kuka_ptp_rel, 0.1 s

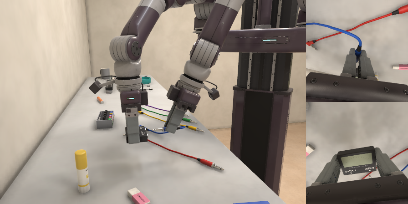R joints -2 77 12 45 2 48 -134, 592 -167 89, -2 2 -100, -71 -71 0, 75. L joints -29 53 42 55 54 14 -67, 499 -103 90, 21 -34 -92, 71 70 -10, 11. Torso joints 844. Camera 1051 243 332, -78 -57 -25, -59 81 -2

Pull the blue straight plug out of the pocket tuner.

R: PTP_REL {A1 0.17, A2 2.94, A3 -1.15, A4 -2.39, A5 0.21, A6 0.79, A7 -2.37}
R: GRIP(64.6)
L: PTP_REL {A1 0.12, A2 2.85, A3 -1.46, A4 -1.72, A5 -1.86, A6 0.25, A7 -0.52}
L: GRIP(0.0)
